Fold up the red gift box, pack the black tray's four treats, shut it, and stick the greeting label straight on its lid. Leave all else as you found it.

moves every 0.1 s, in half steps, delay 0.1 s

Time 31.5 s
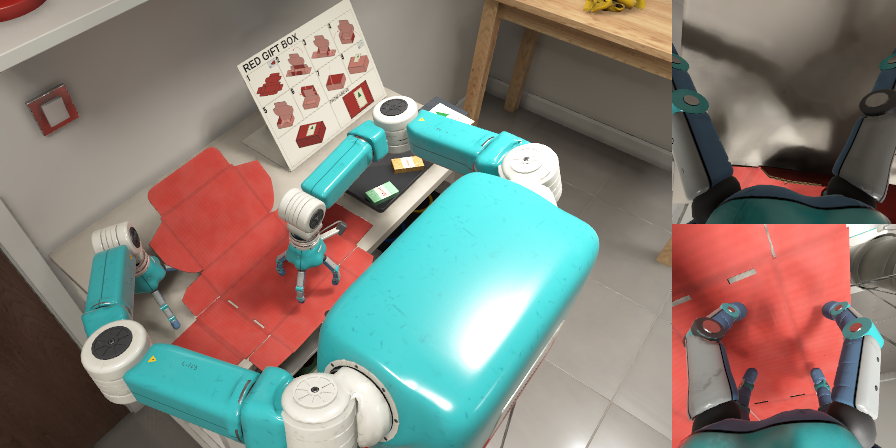C550 R480747421499600500475500403102t500443623i559500623m500559623r442500623e528687475 L397751412509599513444495583126t500605599i604500600m500396600r396500601e418684339

R520496546500536500500t500504500i491500500m500492500r509500500 Lr498500497
R522496544500536500500t500500499i504500499m500504499r496500499
R520498546500536500500
R520498546500536500500
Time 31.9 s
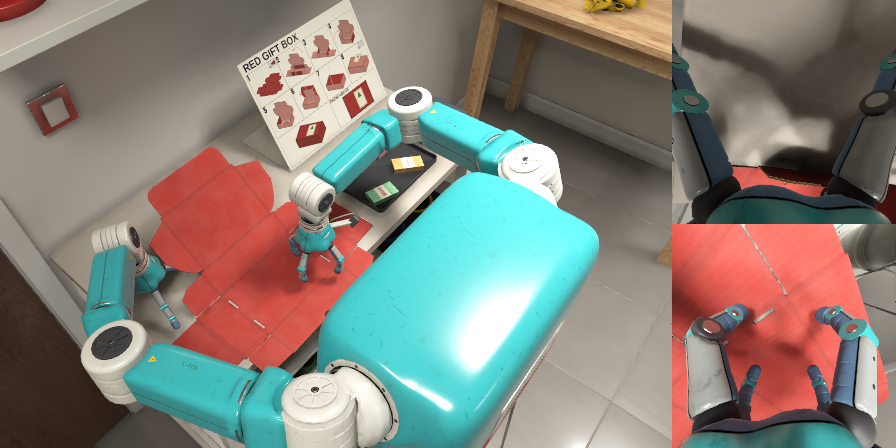C550 R484747430500600499453499412094t500444623i551500624m500552624r449500624e536686481 L397751412509599513444495583126t500605599i604500600m500396600r396500600e418684339

R520496546500536500500i503500500r497500500 Lr498500497
R520496546500536500500 Lr498500497
R520498546500536500500 Lr498500497
R520498546500538500500
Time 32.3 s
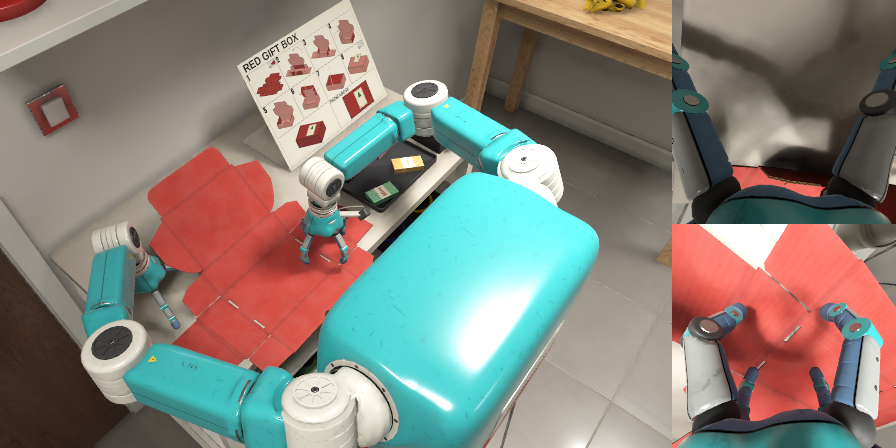C550 R488747442499600500428499431100t500443623i557500623m500556623r444500623e545686487 L397751412509599513444495583126t500605599i604500600m500396600r397500602e418684339

R520496546500538500500
R520496546500536500500
R519498544500536500500
R520498546500536500500
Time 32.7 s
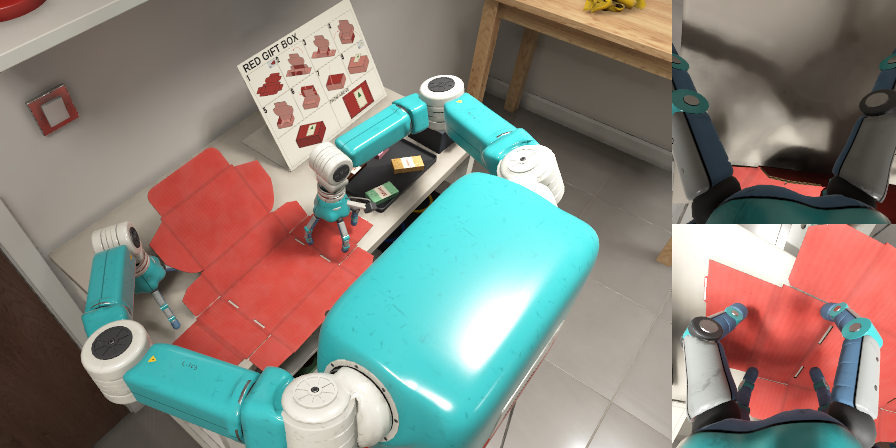C550 R492747451499600500413499451100t500443623i557500623m500556623r443500623e554685491 L397751412509599512444495583126t500605599i604500600m500396600r398500602e418684339

R520498546500536500500
R520498546500536500500
R519504541500532500500
R512516524500520500500
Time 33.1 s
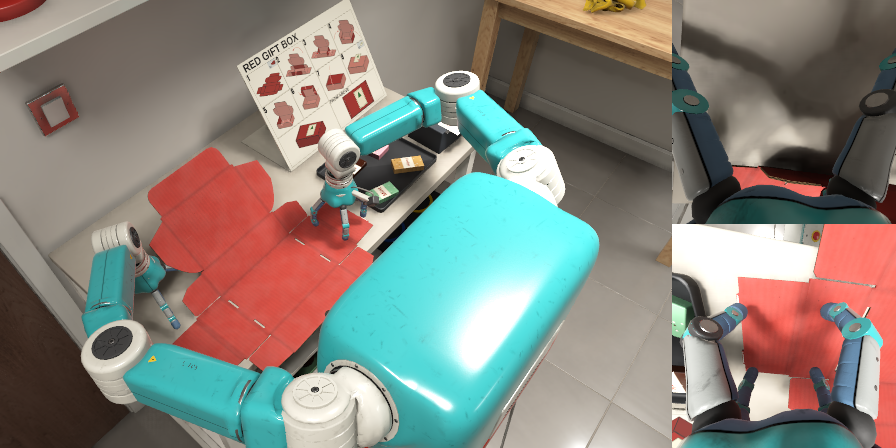C550 R497747463499600500402499480100t500443623i557500623m500556623r443500623e562685493 L397751412509599512444495583126t500605599i604500600m500396600r398500602e418684339

R505524506
R502528499
R500526497 L503496497
L515488487499500496500
